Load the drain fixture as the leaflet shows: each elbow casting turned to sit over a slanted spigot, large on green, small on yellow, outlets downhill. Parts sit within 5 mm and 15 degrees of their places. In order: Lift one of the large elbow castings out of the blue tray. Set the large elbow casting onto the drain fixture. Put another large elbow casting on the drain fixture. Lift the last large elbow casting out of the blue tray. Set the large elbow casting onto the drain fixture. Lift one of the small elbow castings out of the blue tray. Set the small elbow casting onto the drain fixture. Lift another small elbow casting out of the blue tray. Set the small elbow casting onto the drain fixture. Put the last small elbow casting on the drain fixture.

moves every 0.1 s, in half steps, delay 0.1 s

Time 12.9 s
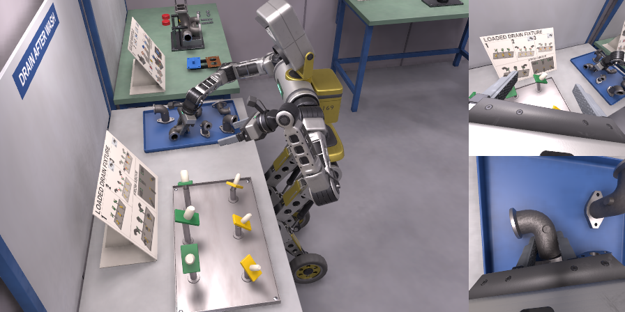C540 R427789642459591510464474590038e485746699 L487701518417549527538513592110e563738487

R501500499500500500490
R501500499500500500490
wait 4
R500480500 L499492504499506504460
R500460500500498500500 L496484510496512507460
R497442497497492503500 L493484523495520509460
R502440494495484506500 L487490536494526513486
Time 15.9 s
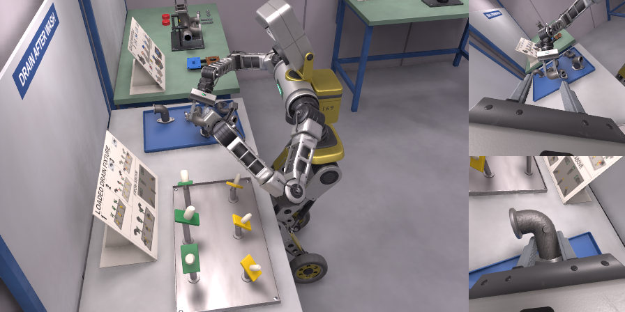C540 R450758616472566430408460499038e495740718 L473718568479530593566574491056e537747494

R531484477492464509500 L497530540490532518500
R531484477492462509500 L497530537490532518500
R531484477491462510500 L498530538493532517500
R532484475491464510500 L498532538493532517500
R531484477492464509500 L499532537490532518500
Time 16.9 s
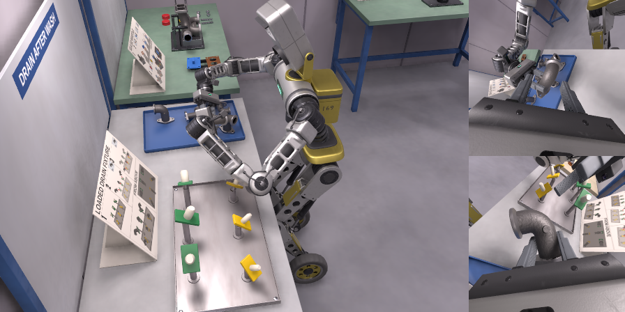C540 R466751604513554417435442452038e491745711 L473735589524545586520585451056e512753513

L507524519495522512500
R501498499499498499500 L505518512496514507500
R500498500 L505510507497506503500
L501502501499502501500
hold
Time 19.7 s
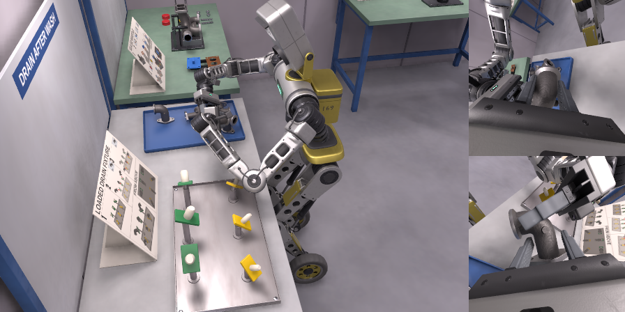C540 R468751603516553417438440450055e490746709 L479750607532551580506583445040e509759523

hold
R499496507
R496488520
R492476539e510480525
R489466555500502500500
R487460566498510496500 L498496496500496500500
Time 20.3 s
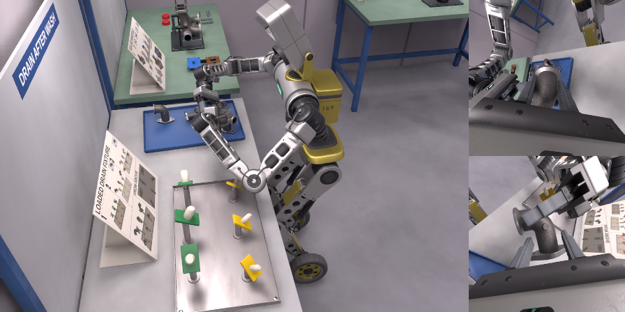C540 R467748608517553417438440449055e492744712 L479749607532551580506583445040e509759523

R485460575497520492500 L492494491498492496500
R485460583495526490500 L485490484495486490500
R485462586495528490500 L479486476492480488500
R485464586496530489500 L474484469491476486500
R485466586495530488500 L471480464490472484500
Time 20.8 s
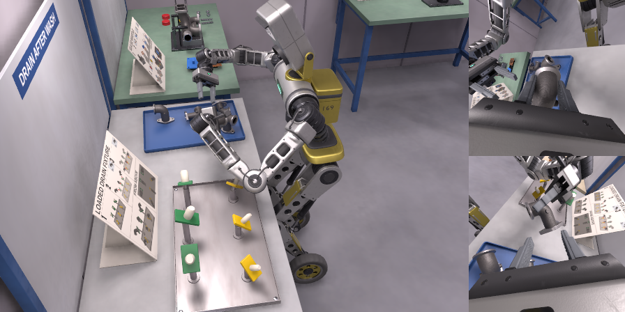C540 R462736631502549413425444466055e507735730 L476748602526553581520579442040e510756519

R487468584496528489500 L471480464489470482500
R488474577497526492500 L471482464487470481500
R490478563497522492500 L469484462487472481500
R493484547497516495500 L469484462489472482500
R496490531498510496500 L469486462489470482500
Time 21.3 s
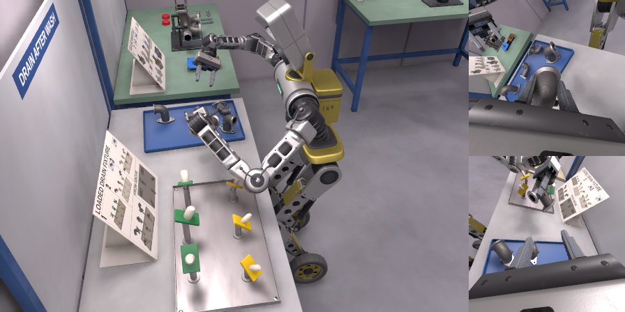C540 R459730650486547413415450486055e521727739 L468744594515558580546568443040e510751515

L471486461487470481500
L469486459487470481500
L471486461489470482500
R500500500 L471486461489470482500
L472486459487470481500
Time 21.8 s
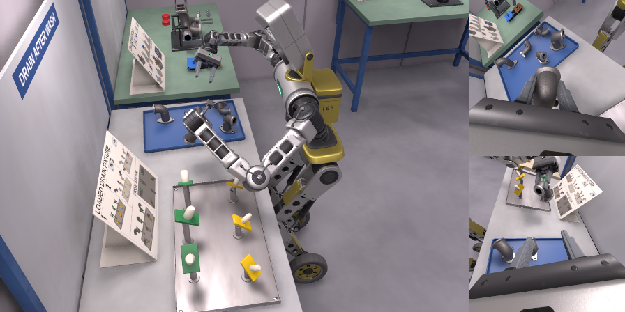C540 R459728654483547413413451490055e524725740 L460741583504565576572551453040e510744510

L472486459487470481500
L472488459487472481500
L473488458486472482500
L473490458488470484500
L475490456489470482500
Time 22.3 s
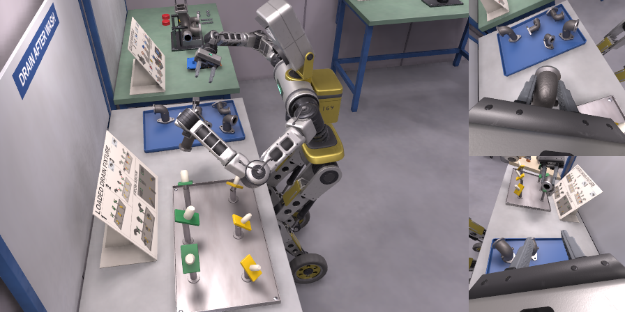C540 R459728654483547413413451490055e524725740 L452738572497574568590531470040e509737508

L475492456487470481500
L475494456487470481500
L477498456487470481500
L480500456486472482500
L485504460488474484500
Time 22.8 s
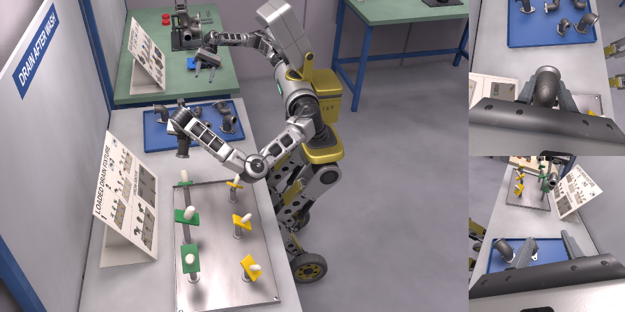C540 R459728654483547413413451490055e524725740 L446737560493581558599512495040e507730508

L489506467491478486500
L496510475494484489500
L498506485495490493500
L501502493
Le504494496
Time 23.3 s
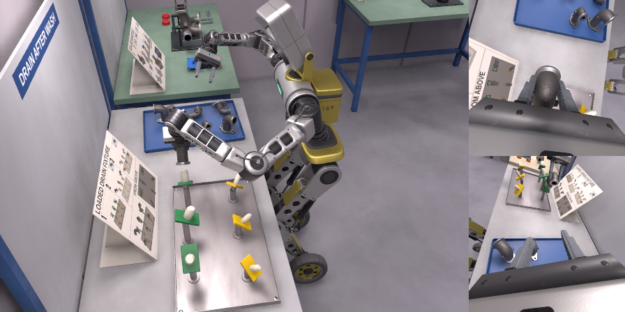C540 R459728654483547413413451490055e524725740 L443739552494586550599500512040e507728508

hold
hold
hold
L501506493
L500514484
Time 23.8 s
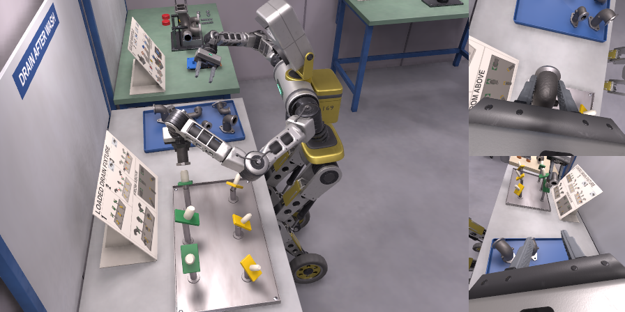C540 R459728654483547413413451490055e524725740 L443740552494587550599500513040e507727507

L502518480
L502516483
L503518484
L503520481
L503522479
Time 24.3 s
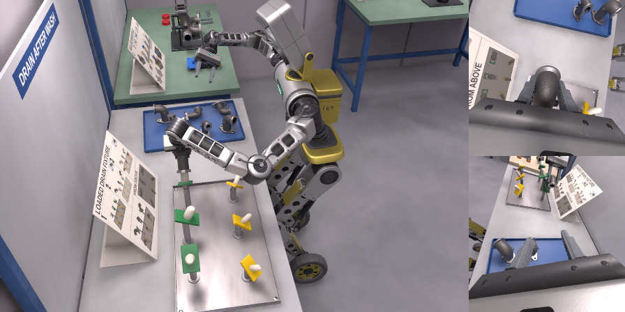C540 R459728654483547413413451490055e524725740 L444746547494587550599500513040e510729505

L504522477
L504520480
L503514484
L502506491
L501500496497500500500
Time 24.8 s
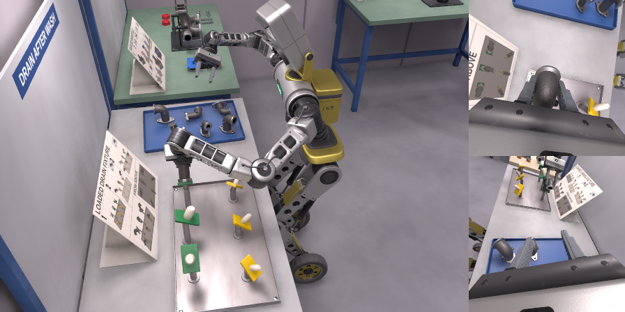C540 R459728654483547413413451490055e524725740 L444751543493586550599500513040e513732503

hold
hold
L501502499500500500516
hold
hold
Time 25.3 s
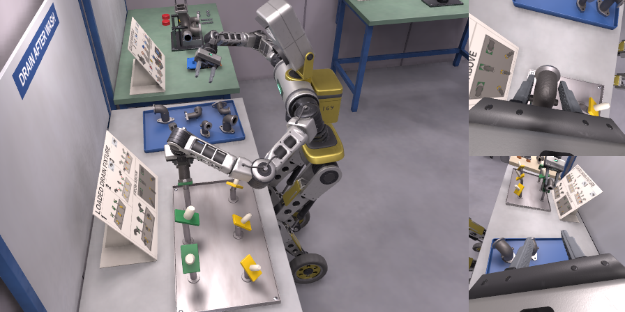C540 R459728654483547413413451490055e524725740 L444751542493587549599500513056e513732503

hold
L500492494
L502476486
L506456481
L509440481500496500500
L515446508500490500500e508468488
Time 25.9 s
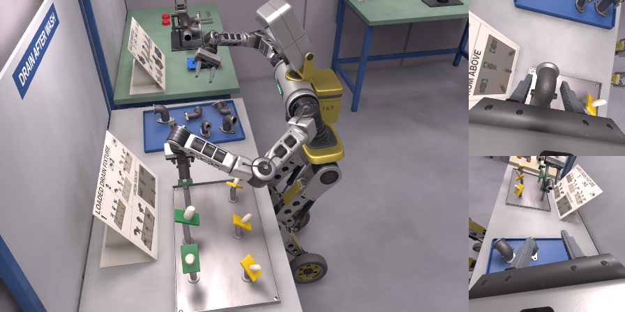C540 R459728654483547413413451490055e524725740 L445746540493587549599500513056e513729502

L522468557500486500500e515480486
L527490593500482500500
L525500605500482500500
R500500500 L523506603501482499500
L522510605501482499500
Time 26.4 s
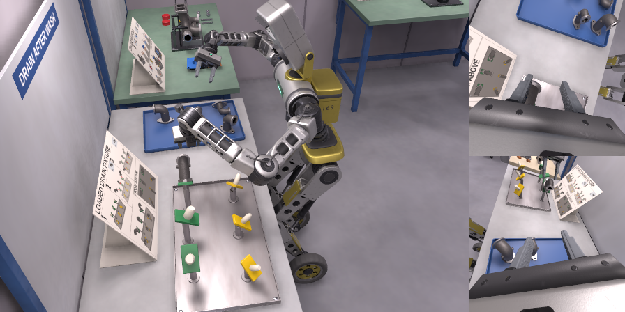C540 R459728654483547413413451490055e524725740 L450739555486587547597501526056e514726501

L523512603500480500500
L526512603500480500500
L529512600503480500500
L533514599503480500500
L538516595500480500500
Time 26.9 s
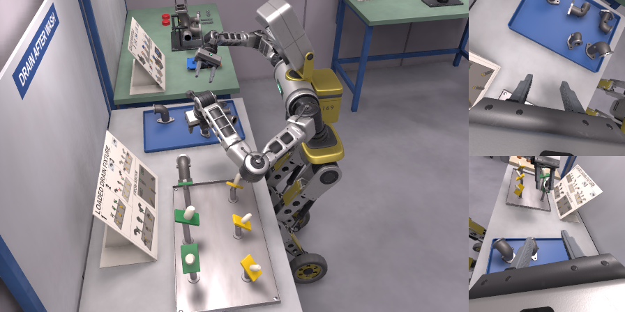C540 R459728654483547413413451490055e524725740 L457742583478587545590500543056e507728507

L543518594500480500500
L548520591500480500500
L554520587501480499500
L558522583501478499500
L562524581500478500500
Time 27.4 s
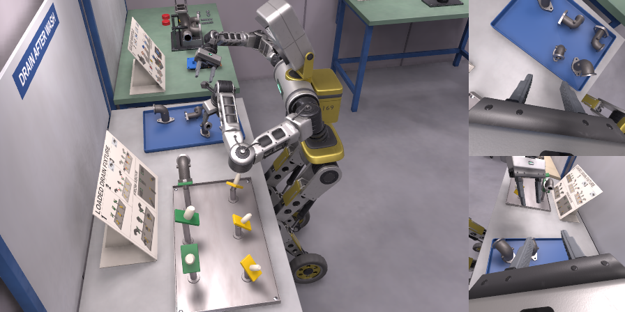C540 R459728654483547413413451490055e524725740 L469747608471587540581500559056e497728521

L563526580500478500500
L562530578500478500500
L558532573500480500500
L552532568503482500500
L537532554503484500500
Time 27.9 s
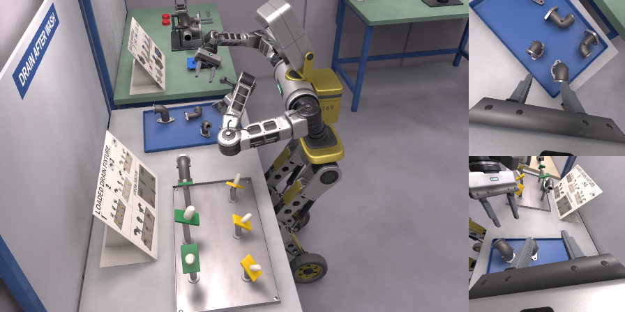C540 R459728654483547413413451490055e524725740 L487755631462587532566501575056e487729549

L519532538500488500500
L507524525500492500500
hold
hold
hold
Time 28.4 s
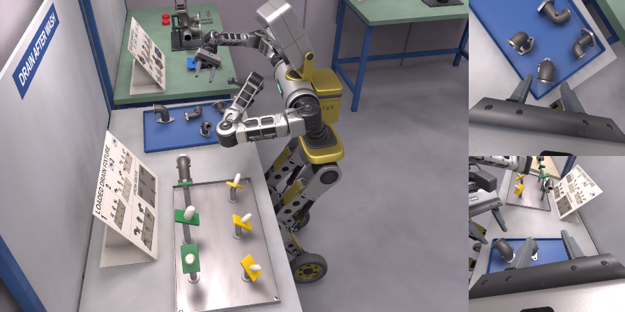C540 R459728654483547413413451490055e524725740 L491761639460587530560500580056e486730557

hold
L491520508
L481540515
L476550519
L477548517
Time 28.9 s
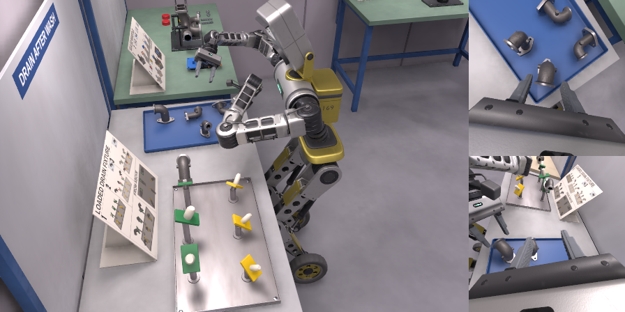C540 R459728654483547413413451490055e524725740 L488767641460587530560500580056e487734557

L481542515
L485532511
L491524508
L493514505
L497506503
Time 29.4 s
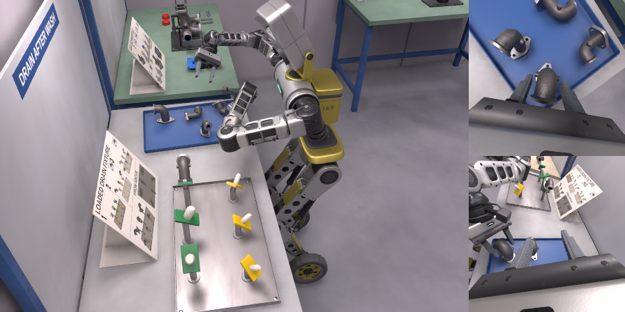C540 R459728654483547413413451490055e524725740 L484776644460587530560500580056e488737558

hold
L500500500
L500500500499500499460
L500500500499500499460
L500500500500500500460
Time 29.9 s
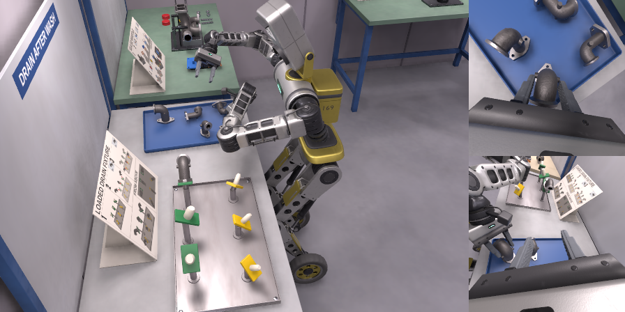C540 R459728654483547413413451490055e524725740 L484776644460587529560500580039e488737558

L500500500500500500490
L500500500500500500490
L500500500500500500490
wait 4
R493504505498504496500 L500480500
R485508508497510492500 L500458500
R478514513496516486500 L499430501
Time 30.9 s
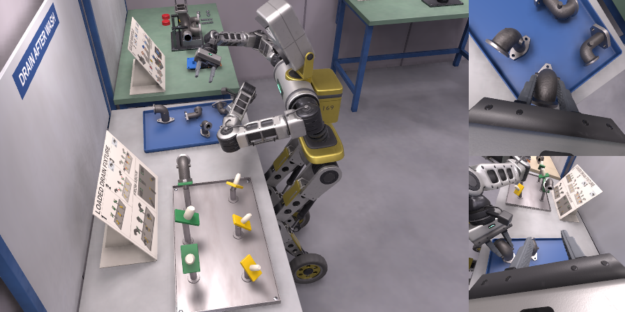C540 R458729654483547413413452491055e524725740 L484776644461587529560500580040e488737558

R473518516495520482500 L500412497
R467520519494524479500 L495400488502498504500
R466522521493528478500 L487402472502494504500
R463522521493528478500 L475418446503490505500
R463524521493528478500 L465436421503488508500
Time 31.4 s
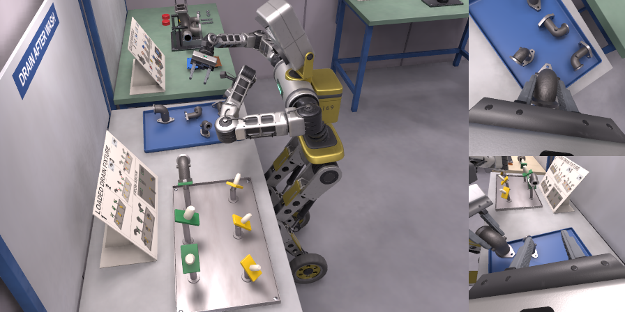C540 R451733658474546415406468511055e526725741 L483753641459586529558501581040e486726558

R463524518493526478500 L459448408502486510500e509456409
R464524519493526478500 L459456405501486508500e515458404
R463524521493528478500e497498500 L459460405502486507500e524478406
R463524521494528476500e491504498 L459464402502486507500e528492410
R463524521494528476500 L460466400501488508500e537498410
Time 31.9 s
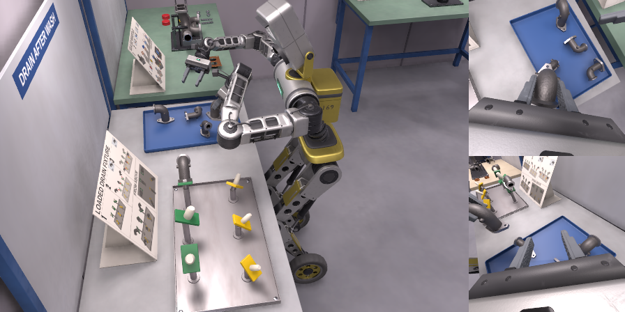C540 R441740664463547420408489537055e525725740 L473740618450583525548502588040e489717536

R464524519493528478500 L460466400501488508500e542500417
R464526519493528478500 L464470399503486508500e549502418
R464528519493526478500e496498499 L467472399503486508500e555502420
R463526518493526478500e481516491 L471474397501486508500e558502426
R464526516493528475500 L475474395501486508500e561504431
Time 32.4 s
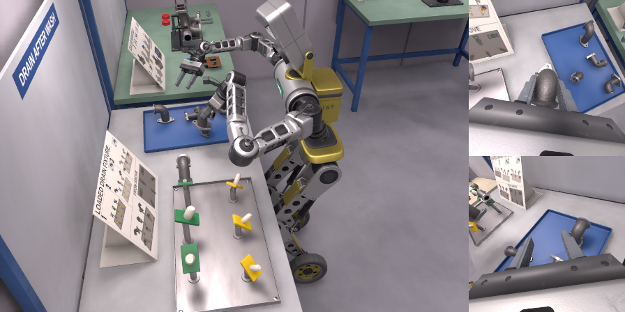C540 R431747669454551427420512559055e521727739 L462732590441578521537503593040e501718513

R464528516493528475500 L479472394502486510500e570502433
R464526516493528478500 L486474392502486510500
R465528515493528478500 L492478391502486507500
R464530514493528478500 L498480391502484507500
R464530511493526478500 L503480391502484510500
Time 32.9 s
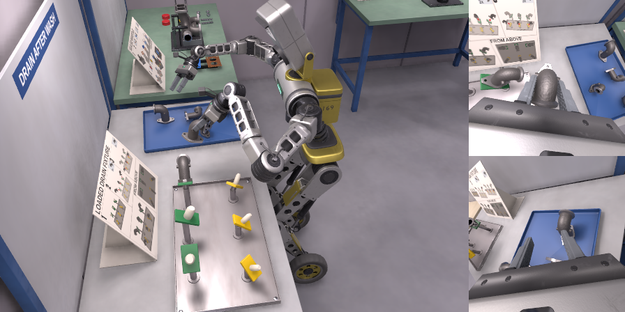C540 R421754674448557436443532575055e516731736 L457726561434574514525504597040e520719496

R465530509493526478500 L510482392502486510500
R469528505494526479500 L514484390502486510500
R475526502495522482500 L519486391501486508500
R481520497496518486500 L522488391501484508500
R487516497498512490500 L525490394502484510500
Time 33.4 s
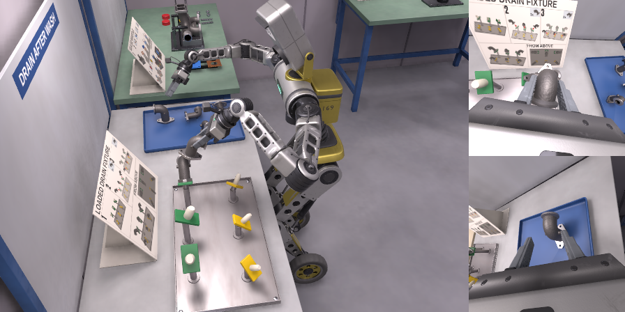C540 R412762675446564445469546583055e509733731 L460722532427568506511504599040e547719486

R494508498500506494500 L527496393502486510500
L527498393501486508500
L525504394501486508500
R500500500 L522512397502486507500
L517524405502486507500
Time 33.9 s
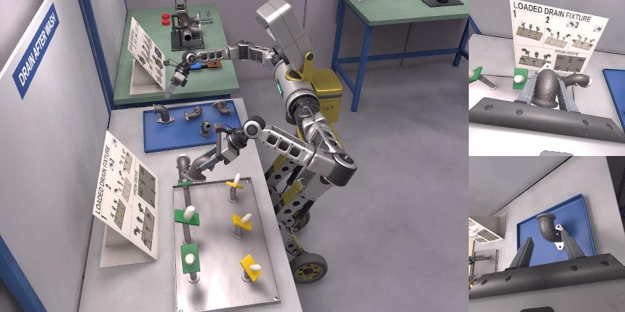C540 R410764675447566447476548584055e507734730 L466723500421562496496502600040e578711487

L508534422501488508500
L501538448502490507500
L497534473502492504500
L497518492500496503500
hold
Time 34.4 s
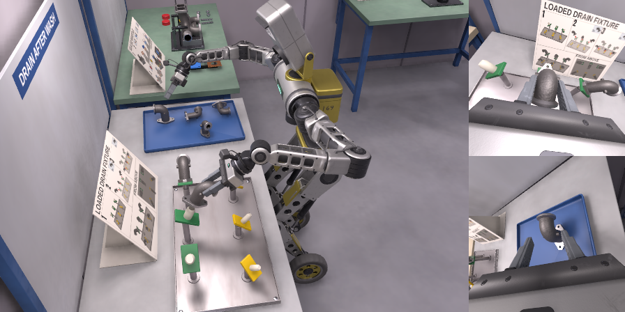C540 R410764675447566447476548584055e506734730 L468731485419558490487500599040e584709489

hold
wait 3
L500494503
hold
hold
hold
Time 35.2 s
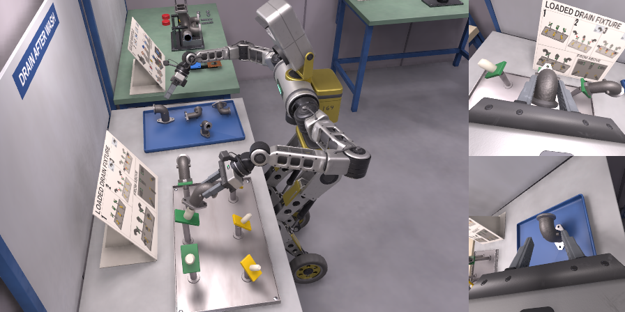C540 R410764675447566447476548584055e507734730 L467732485419558489487500599040e583709489

R488514489 L497508500
R476530476 L493518499
R470540471 L489524498
R470538471499502501500 L489522498
R474532475 L490522499
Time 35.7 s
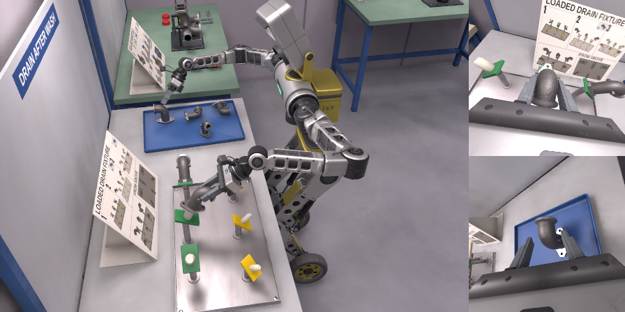C540 R404772669446566447476548584055e501738724 L465737484419558489487500599040e582710488

R480524480 L489524501
R487516488500500500500 L489526501
R491510492500500500460 L487526499
R497504497500500500460 L489524498
R499500499500500500460 L490520499
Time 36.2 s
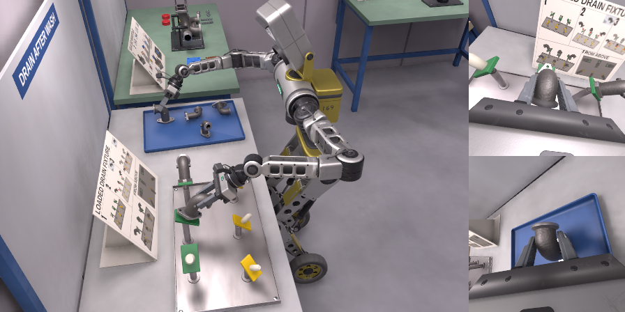C540 R401776666446566447477549584041e498740721 L462744484419558489487500599040e579710488

R500500500
hold
L501498501
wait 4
L500498500
hold
hold
L499500499500500500516
hold
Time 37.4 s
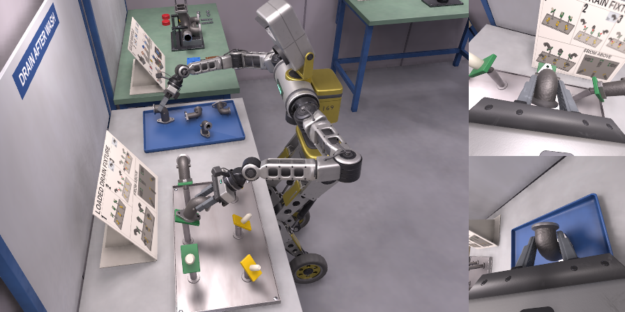C540 R401776666446566447476549584041e498740721 L461746484419558489487500599040e578711487

hold
hold
R500490500 L510496501
R500474500 L526484504e526498507
R503446497499500499500 L539468513500502500500e538494512
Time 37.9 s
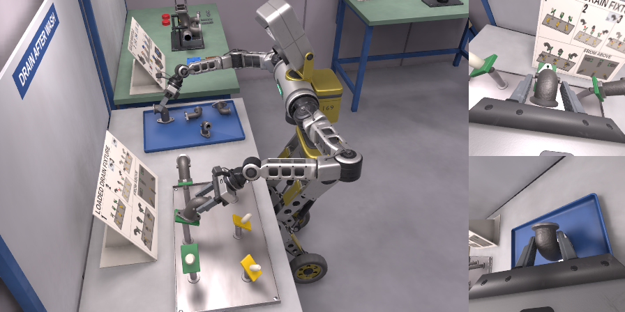C540 R401776666447566447477548584041e498740721 L462745484419558489487500599056e578711487

R509424490497500497500 L547456523501504501500e546486517
R520416475495500493500 L528456546503508500500
R535422454495500488500 L491464577501514499500
R546430436493500483500 L456474595501518499500
R551440427493500483500 L442482598504518498500
